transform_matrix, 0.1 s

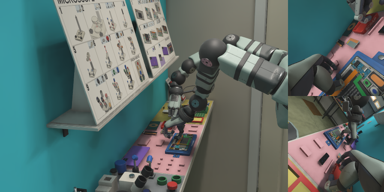R 545 -173 30, 3 1 -100, -2 100 1, 22, tips 13 15 91, 14 63 92, 5 36 62, -8 34 55. L 522 7 15, 7 0 -100, -100 -1 -7, 5, tips 14 -27 89, 15 -53 91, 5 -36 62, -8 -34 55. Base. Camera 210 1266 591, 31 -91 -28, -95 -31 -5
right matrix: -0.999 -0.015 0.031 0.545 -0.015 1.000 0.008 -0.173 -0.031 0.008 -0.999 0.030; gripper: 0.022; thumb: 0.013 0.015 0.091; index: 0.014 0.063 0.092; middle: 0.005 0.036 0.062; ring: -0.008 0.034 0.055
left matrix: 0.010 -0.998 0.069 0.522 -1.000 -0.010 0.004 0.007 -0.004 -0.069 -0.998 0.015; gripper: 0.005; thumb: 0.014 -0.027 0.089; index: 0.015 -0.053 0.091; middle: 0.005 -0.036 0.062; ring: -0.008 -0.034 0.055
base: 0.000 0.000 0.000

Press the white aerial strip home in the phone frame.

right matrix: -0.999 -0.015 0.031 0.545 -0.015 1.000 0.007 -0.173 -0.031 0.007 -0.999 0.030; thumb: 0.014 0.016 0.091; index: 0.014 0.062 0.092; ring: -0.008 0.034 0.054
left matrix: 0.011 -0.998 0.069 0.522 -1.000 -0.010 0.004 0.007 -0.004 -0.069 -0.998 0.019; gripper: 0.007; thumb: 0.015 -0.025 0.093; ring: -0.008 -0.034 0.056
